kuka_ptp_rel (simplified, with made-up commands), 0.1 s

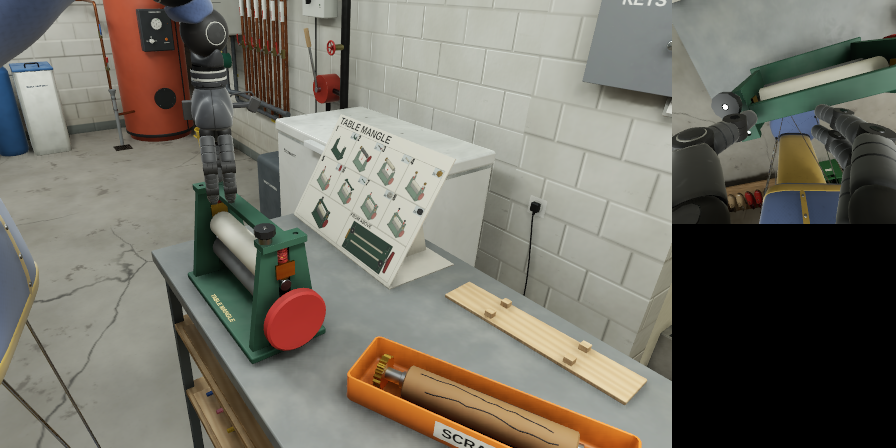R joints 130 10 -103 122 -63 29 -62, 509 120 241, 0 1 -100, -4 -100 -1, 75, tips 0 -47 176, 15 50 178, -15 50 178. Torso joints 640. Camera 447 -744 581, 29 84 -45, 95 -31 2

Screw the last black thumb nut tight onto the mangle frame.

PTP_REL {A1 -0.23, A2 -1.22, A3 0.16, A4 -1.40, A5 -0.11, A6 0.19, A7 -0.09}
GRIP(78.2)
SET_thumb({thumb_x 0.0, thumb_y -1.5, thumb_z 0.9})
